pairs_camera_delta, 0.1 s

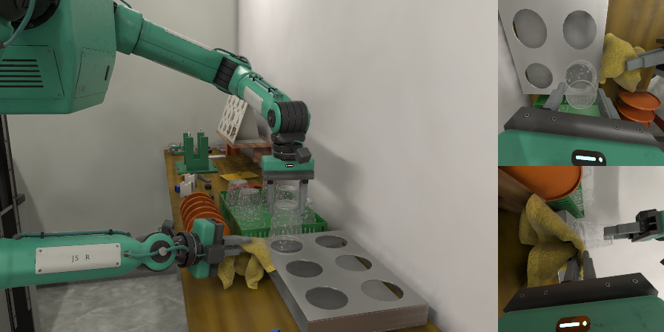R -9 169 860, 82 4 57, 14 -98 -13, 8. L 86 97 911, 0 97 24, -100 2 -7, 59. Base. Camera 452, 0 -97 -23

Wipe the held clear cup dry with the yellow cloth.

R: position x=+4 y=-1 z=+3 rotation rx=+0.1 ry=+0.0 rz=+0.2 grip=-3 | L: position x=-1 y=+5 z=+4 grip=-2 | base forward=+0 left=+0 turn_left=+0.0
